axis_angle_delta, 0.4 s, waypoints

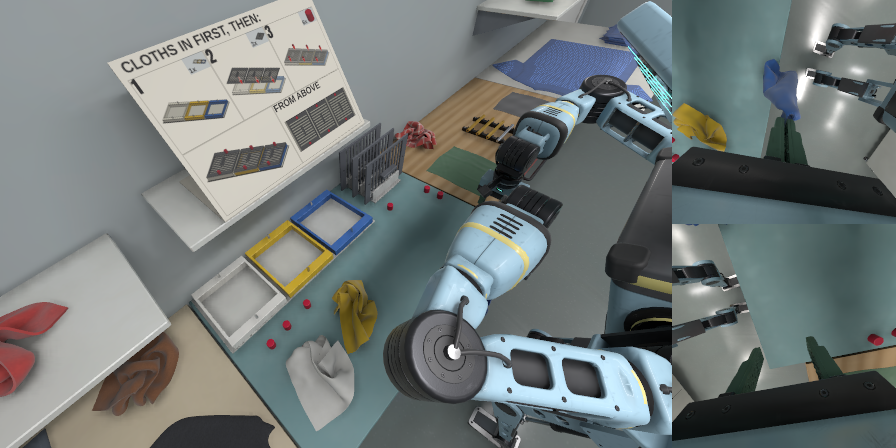R 412 -113 129, 0 0 -100, 100 0 0, 60. L 310 155 217, -1 1 -100, -100 -1 1, 2. Base. Camera 282 596 821, 50 -42 -76, -71 -69 -9

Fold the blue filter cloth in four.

right position: 0.0 0.0 0.0
left position: 1.6 -0.2 -4.8; rotation: -0.73 -0.69 -0.06 0.1; gripper: 0.1
base: 0.0 0.0 0.0
